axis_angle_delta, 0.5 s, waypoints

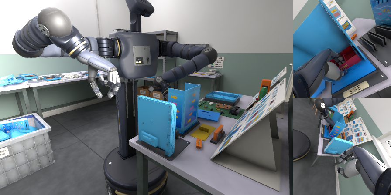R 461 -368 252, 0 0 -100, 28 96 0, 16, tips 15 32 124, 23 62 125, 6 63 125, -10 40 66, -21 39 59. L 408 31 43, 18 4 -98, -96 -20 -18, 14, tips 15 -33 124, 24 -62 126, 7 -62 125, -10 -41 58, -21 -38 55. Base. Camera 914 -519 381, -79 54 -30, 57 82 -1

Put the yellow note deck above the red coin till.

right position: 0.0 0.0 0.0; gripper: 1.6; thumb: 0.0 0.0 0.0; index: 0.0 0.0 0.0; middle: 0.0 0.1 0.0; ring: 0.0 0.0 0.0; little: 0.0 0.0 0.0
left position: 0.0 0.0 1.4; gripper: 1.8; thumb: 0.0 0.2 0.0; index: 0.0 -0.2 0.0; middle: -0.1 -0.2 0.0; ring: 0.0 0.2 0.6; little: 0.0 0.0 0.3
base: 0.0 0.0 0.0
